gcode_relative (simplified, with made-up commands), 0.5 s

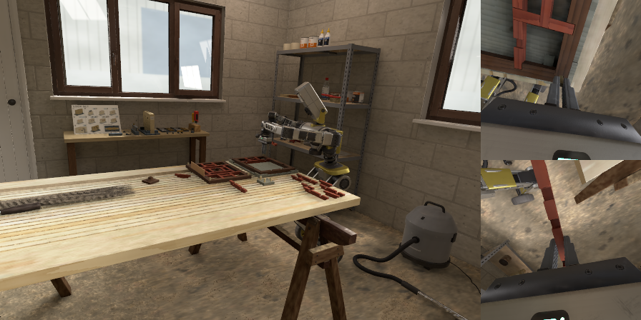R 261 -320 861, 0 0 -100, 100 0 0, 13. L 374 -157 810, 0 0 -100, 25 -97 0, 7. Base. Camera 1186 1880 1312, -29 -92 -25, -96 28 6

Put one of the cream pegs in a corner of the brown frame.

T1 G91 G1 X0.0 Y0.0 Z0.0 A0.0 B0.0 C0.0 S0.4
T2 G91 G1 X0.2 Y0.3 Z-10.6 A0.0 B0.0 C0.0 S0.0
